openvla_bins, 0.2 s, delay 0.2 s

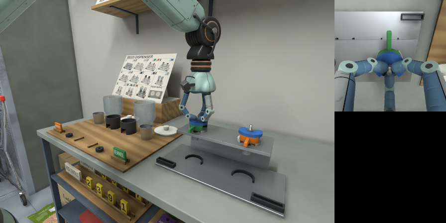R 97 27 533, 0 97 26, -42 -24 88, 9, tips 0 -13 133, 10 5 134, -12 5 132. Base. Camera 311, 0 -96 -26

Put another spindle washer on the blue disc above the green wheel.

128 128 128 128 128 128 30 128 124 127 132 130 128 124 130 128 128 128 128
